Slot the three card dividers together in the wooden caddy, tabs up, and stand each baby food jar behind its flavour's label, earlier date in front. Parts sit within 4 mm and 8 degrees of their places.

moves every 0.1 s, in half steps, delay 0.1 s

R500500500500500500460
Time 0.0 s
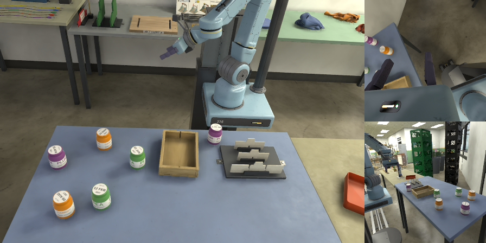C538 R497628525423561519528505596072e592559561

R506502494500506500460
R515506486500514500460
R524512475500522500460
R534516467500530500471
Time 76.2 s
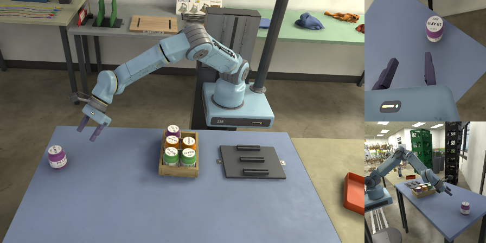C538 R419669440450565443425499566060e518606486

R409518468497512501500
R419520475497510501500
R441518481498506503500
R462512486498504503500
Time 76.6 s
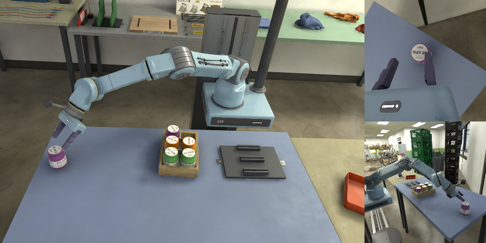C538 R401673435445563445429500571060e506624485

R481506493
hold
R500500500
hold
R500504500
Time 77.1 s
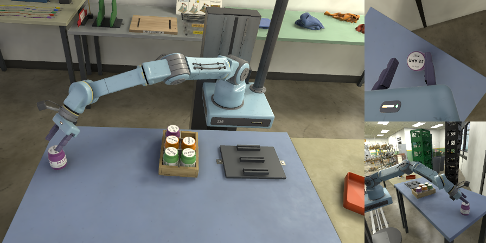C538 R399673434444563445430500571060e504628485

R500520500
R501536498499502497500
R502540497
R504532498500500500500
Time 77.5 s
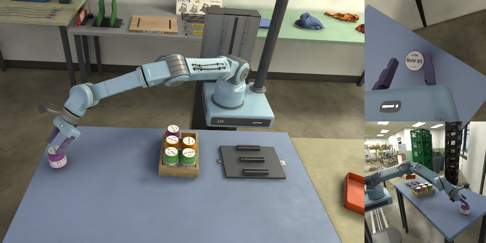C538 R399679434444563446431501572060e504630485

R503520499
hold
hold
hold
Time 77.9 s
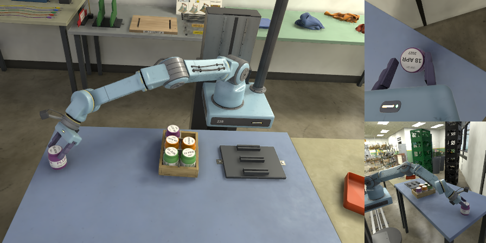C538 R399682434444563446431501572060e503631485

R501500498500500500483
hold
hold
hold
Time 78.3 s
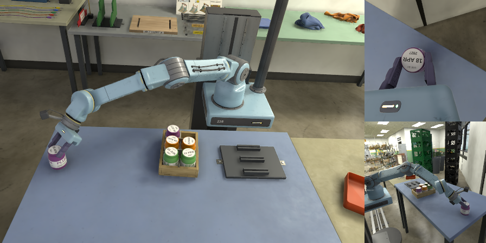C538 R400682433444563446431501572047e504631484

hold
hold
R504476500500500500490
R512450503500498500500
R540432510500492500500
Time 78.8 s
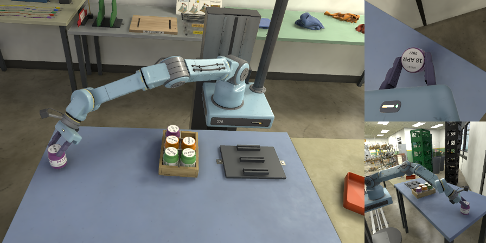C538 R401677433445563446430500571047e505628484

R569430521500488500500e556398504
R587430522498486499500e564392511
R590436522498484499500e562398521
R590444524498484499500e561406527
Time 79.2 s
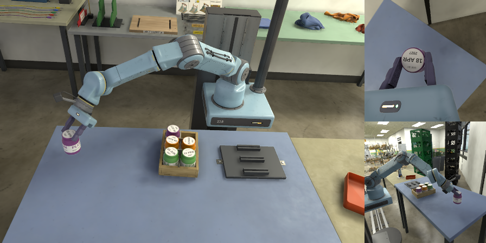C538 R418663438451563440423500564047e518605487

R598450524498482499500
R601464526501482498500
R605476528501482498500
R609486529498480499500
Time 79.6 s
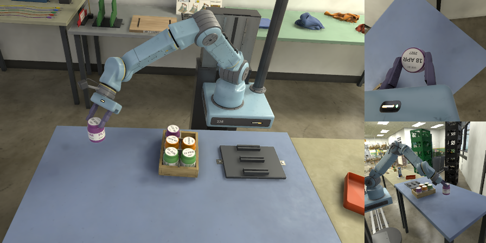C538 R440655443459563434415500553047e531587495

R609494529498480499500
R609498529501480498500
R607500528501480498500
R609500529498482499500
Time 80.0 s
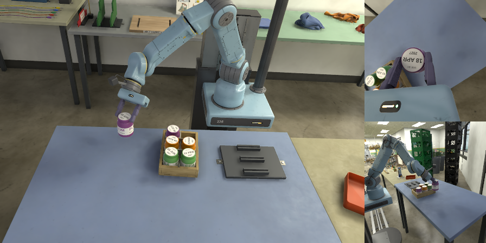C538 R464655449469563429408500539047e542575504

R611500530498482499500
R609500529501480498500
R611500530501480498500
R608502530498480499500
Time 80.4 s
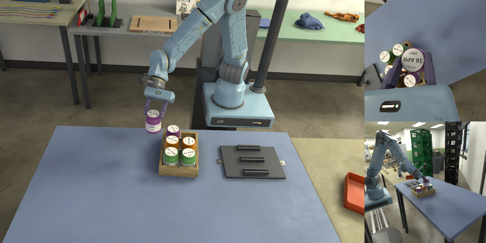C538 R488655455480563425403500526047e552567515

R608506530498480499500
R602510529501482498500
R590510524501484498500
R569510518498488499500
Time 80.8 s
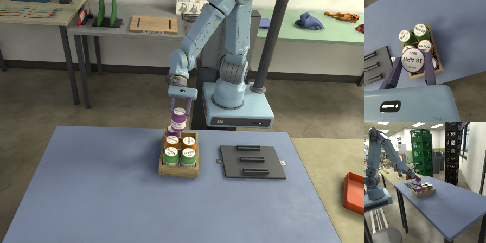C538 R510657461490563423401500513047e559562525

R544508513498492499500
R522504506
hold
hold
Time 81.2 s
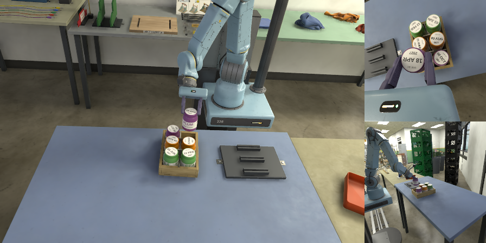C538 R516659462493563423400500509047e560562527

R500498500
R500500500
R500516500500498500500
R500534500
R500548500502500501500
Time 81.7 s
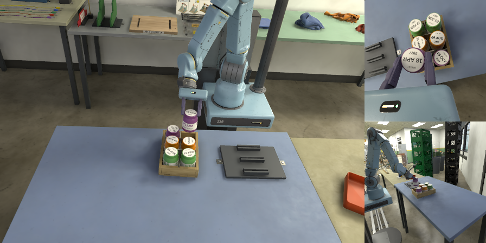C538 R515662462493563423400500509047e559563523

R502552501
R502550501
R499544502
R499540502
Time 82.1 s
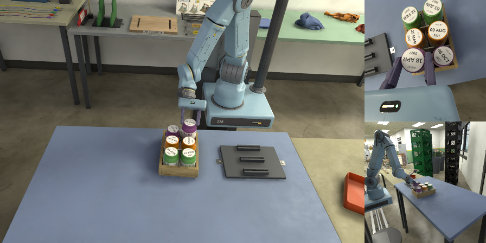C538 R515673462493564423400499509047e553568511

R502538501
R502530501
R502520501
R500510500
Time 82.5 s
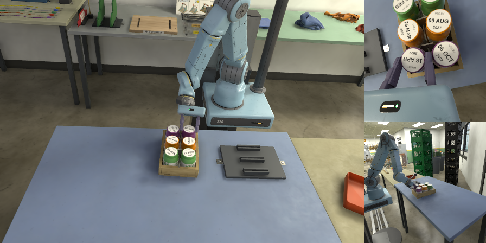C538 R516681462493564423400499509047e550573504

hold
hold
hold
R500500500500500500512
hold
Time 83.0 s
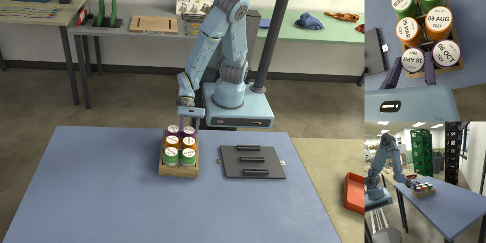C538 R515681462493564423400499509047e549573504

hold
hold
hold
hold
R500480500500500500513
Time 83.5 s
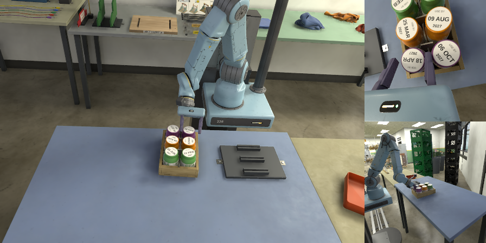C538 R515681462493564423400499509059e549573504

R499456502
R499430506
R500414507
R502414513
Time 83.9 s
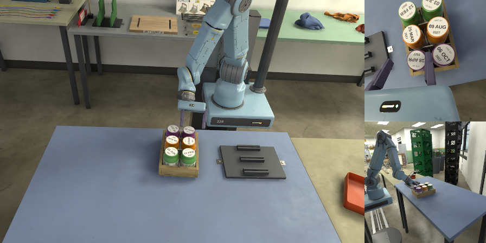C538 R515670463493564423400499509072e557565519

R502424515
R500446512
R500464507
R501482503
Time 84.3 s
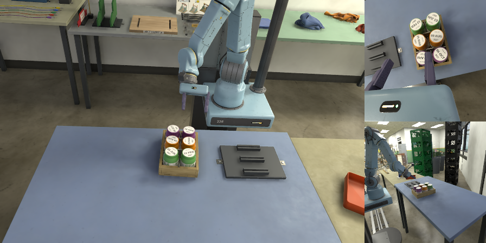C538 R516655466493564423400499509072e563560534

hold
hold
hold
hold
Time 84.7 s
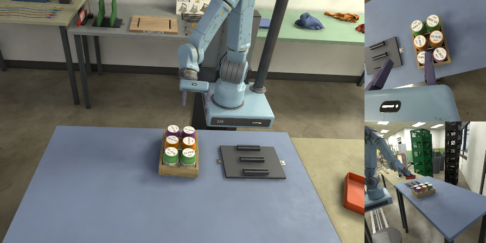C538 R516653466493564423400499509072e563560535

hold
hold
hold
hold
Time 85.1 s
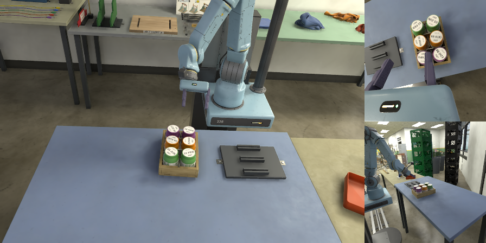C538 R516653466493564423400499509072e563560535

hold
hold
hold
hold
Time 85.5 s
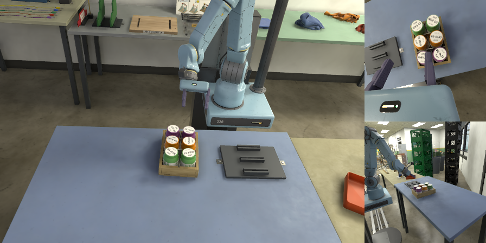C538 R516653466493564423400499509072e563560535

done
